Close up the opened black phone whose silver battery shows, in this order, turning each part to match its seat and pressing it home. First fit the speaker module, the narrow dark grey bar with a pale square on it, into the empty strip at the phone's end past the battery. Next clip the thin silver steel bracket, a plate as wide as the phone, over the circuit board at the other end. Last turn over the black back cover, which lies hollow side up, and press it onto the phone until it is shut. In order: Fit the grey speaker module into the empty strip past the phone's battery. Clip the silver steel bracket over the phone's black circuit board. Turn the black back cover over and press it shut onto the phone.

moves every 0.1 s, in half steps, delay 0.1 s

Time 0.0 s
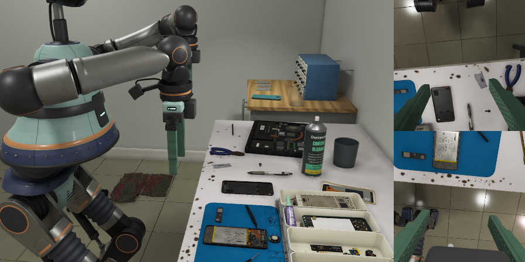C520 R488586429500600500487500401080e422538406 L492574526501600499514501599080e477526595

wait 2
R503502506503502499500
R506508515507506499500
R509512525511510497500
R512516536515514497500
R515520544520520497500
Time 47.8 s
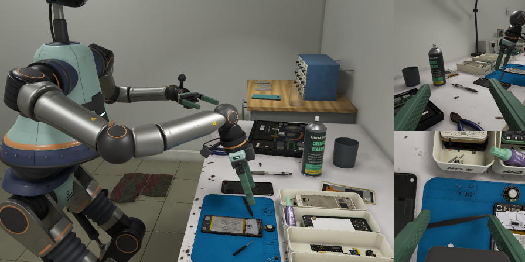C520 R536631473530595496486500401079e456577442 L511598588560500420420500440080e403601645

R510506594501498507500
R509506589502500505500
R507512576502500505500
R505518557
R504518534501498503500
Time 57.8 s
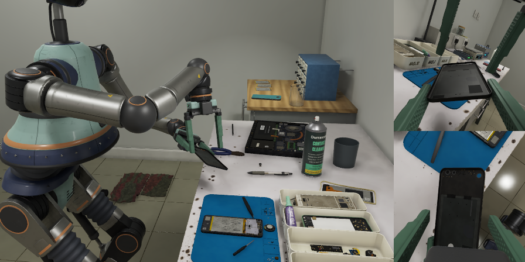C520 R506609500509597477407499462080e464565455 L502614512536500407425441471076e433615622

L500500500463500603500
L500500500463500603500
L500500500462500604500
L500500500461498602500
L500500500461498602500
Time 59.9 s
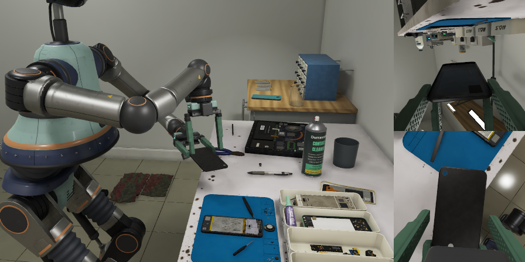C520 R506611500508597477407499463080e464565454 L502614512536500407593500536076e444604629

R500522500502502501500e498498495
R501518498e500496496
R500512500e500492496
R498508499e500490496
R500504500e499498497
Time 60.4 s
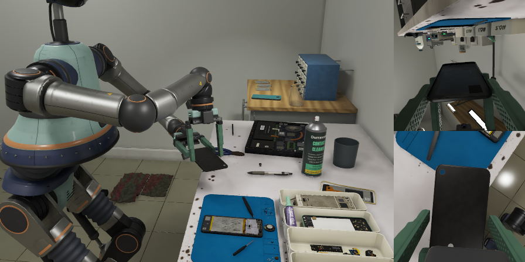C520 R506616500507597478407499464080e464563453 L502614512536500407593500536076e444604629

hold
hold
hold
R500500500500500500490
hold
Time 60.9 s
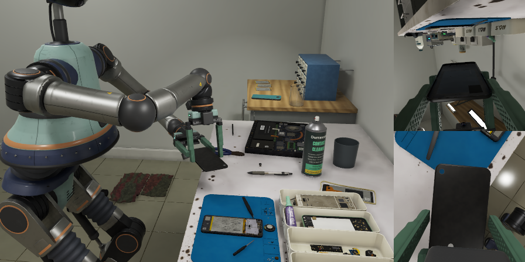C520 R506616499507597478407499464077e464563453 L502614512536500407593500536076e444604629

hold
hold
hold
R500500500500500500492
hold
hold
L500500500500500500510
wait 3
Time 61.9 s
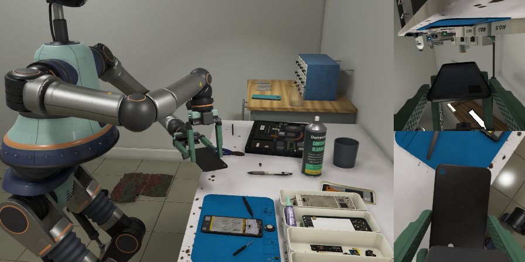C520 R506616499507597478407499464075e464563453 L502614512536500407593500536080e444604629

hold
L500500500
L498500504
L496500512
R499500497 L492500523
R502500492500498500500 L485500535
R503502481500494500500 L482498547
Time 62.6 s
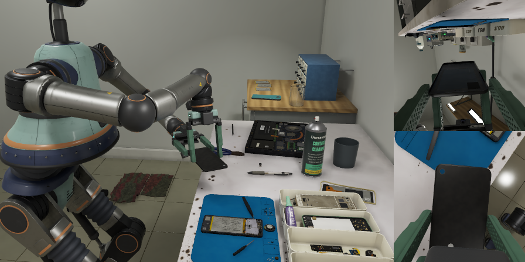C520 R506616499507597478407499463075e464564452 L501614517536500407593500536080e441602633

R503504470500490500500 L479500557
R500510459500482500500 L477500560
R496514452500474500500 L477500560
R495518447500468500500 L480500553
R493518446500466500500 L486500538
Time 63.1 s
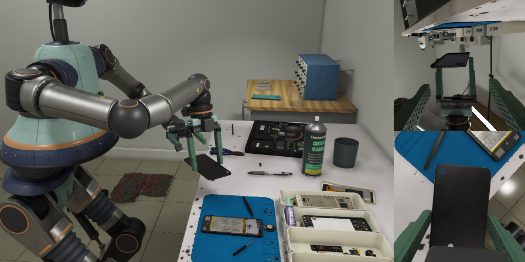C520 R506619487512597480416499446075e459565441 L494614533536500407593500536080e431596644

R491518445500466500500e466498441 L491498520
R490518447501466498500
R490518447501466498500 L499500502
R491518445500466500500
R490518447498466499500
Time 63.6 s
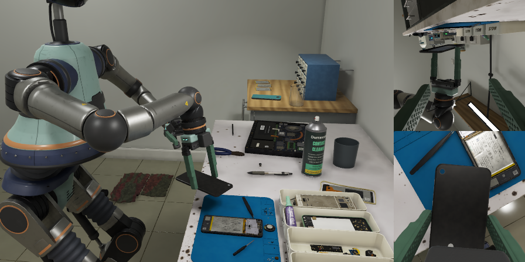C520 R504624472518597486438500422075e449565425 L493614536536500407593500536080e429595646

R490518447498464499500
R492518448500464500500
R492518448500466500500
R490520447501466498500
R490520447501466498500
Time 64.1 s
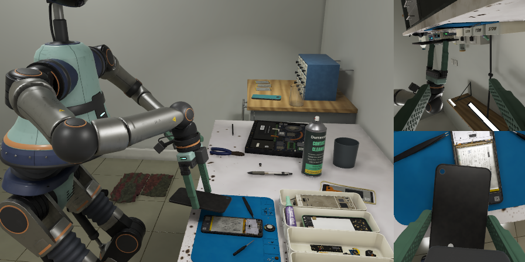C520 R501630458522597493467500406075e436566414 L493614536536500407593500536080e429595646

R492520455500470500500e463496476
R494524465498478499500e473496483
R496524478498486499500
R499520490500494500500 L500500500
R501512498
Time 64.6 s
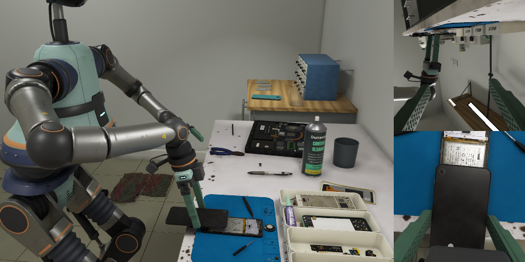C520 R500635450524597497485500401075e429566410 L493614536536500407593500536080e429595646

R500506500
hold
hold
hold
R517498498498500499500
R536496497496500498500
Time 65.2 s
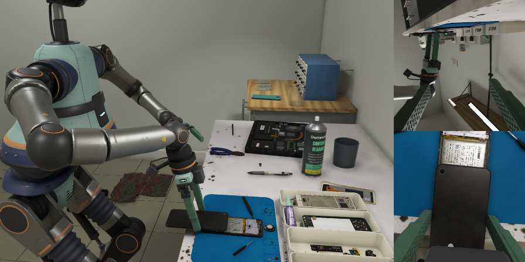C520 R500636449524597496485500401075e430567410 L493614536536500407593500536080e429595646

R552494496493500496500
R562494495492500493500
R566494495492500493500
R562496495492500493500
R546502495
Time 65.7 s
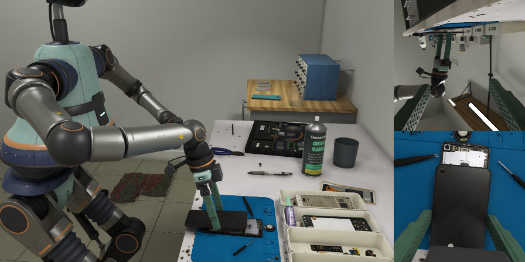C520 R515635448528596491485495401075e440568417 L493614536536500407593500536080e429595646

R528510495
R515512497
R507508499499500502500
R504504497
R504504497500500504500
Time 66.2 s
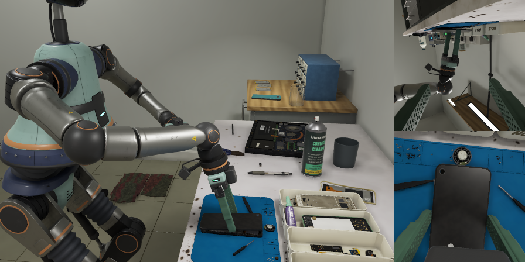C520 R521637447528595489485493401075e443569420 L493614536536500407593500536080e429595646

R502504496502500505500
R501502494502500505500
R501504494503500504500
R500504496504500502500
R499504497506500501500e497496496
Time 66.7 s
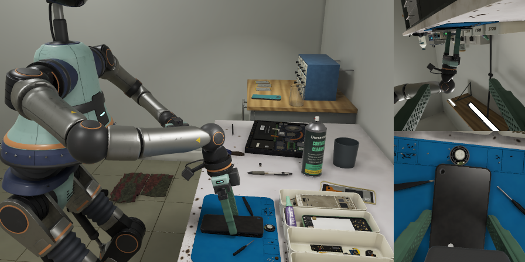C520 R522638446524597491485494401075e444569421 L493614536536500407593500536080e429595646

R499506497509500500500
R500510500509500500500
R497514501
R497522501
R495528502
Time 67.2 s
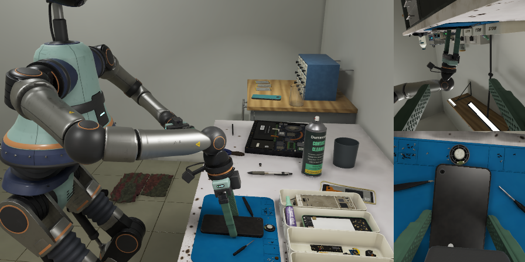C520 R522639446524597496485500401075e443569421 L493614536536500407593500536080e429595646

R495532502
R495536502
hold
hold
hold
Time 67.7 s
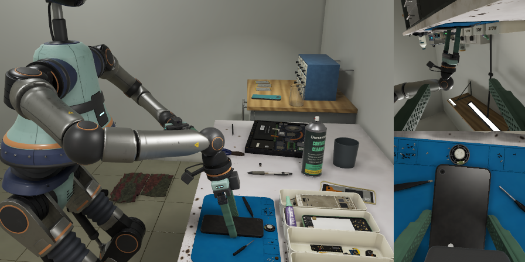C520 R522639446525597496485499401075e443569420 L493614536536500407593500536080e429595646

R503504499500500500500
hold
hold
hold
R500500500
hold
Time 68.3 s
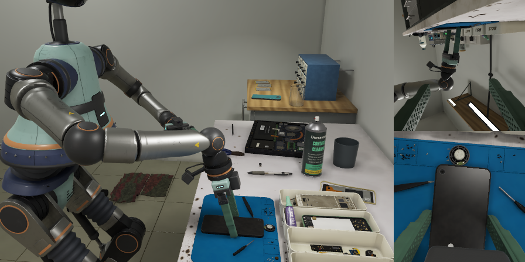C520 R522639446525597496485499401075e443569420 L493614536536500407593500536080e429595646

hold
hold
hold
R500500500500500500510
hold
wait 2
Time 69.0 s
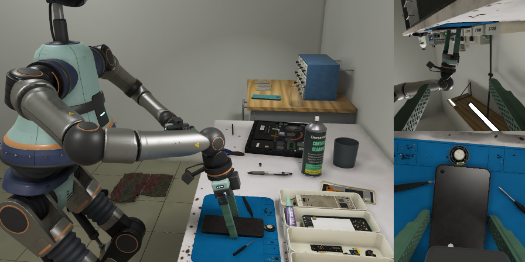C520 R522639446525597495485499401080e443569420 L493614536536500407593500536080e429595646

R499506502
R496514503501500503500
R496508500
R497492501502500501500
R496470500501500498500
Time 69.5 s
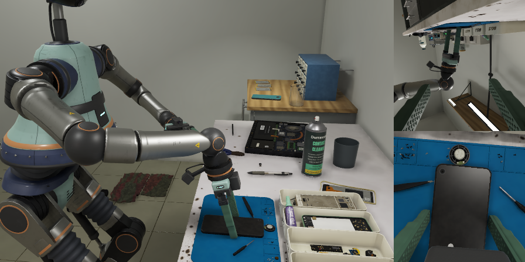C520 R521639446524597496485499401080e443569420 L493614536536500407593500536080e429595646

R496446500
R486436501
R470430504
R454428505
R443436508
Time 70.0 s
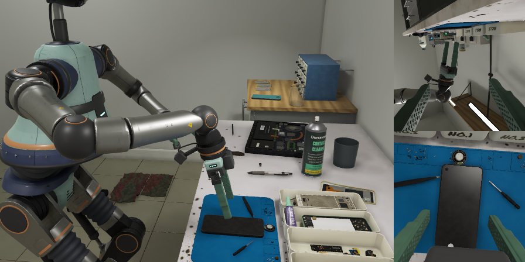C520 R515622447526596496485500401080e438563415 L493614536536500407593500536080e429595646

R450448509
R463464505
R478480502e492484493
R492492502
hold
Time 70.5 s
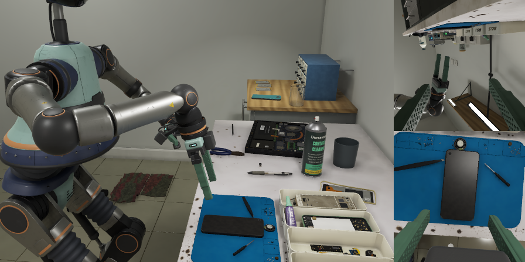C520 R507613448526596496485500401080e433559411 L493614536536500407593500536080e429595646

hold
hold
hold
hold
hold
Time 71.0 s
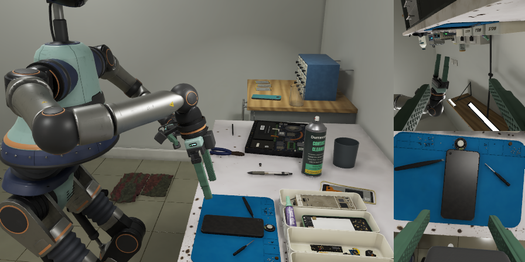C520 R507613448526597496485500401080e433559411 L493614536536500407593500536080e429595646

hold
hold
hold
hold
hold
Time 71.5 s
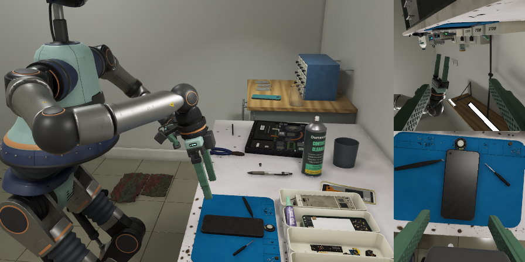C520 R507613448526597496485500401080e433559411 L493614536536500407593500536080e429595646

done
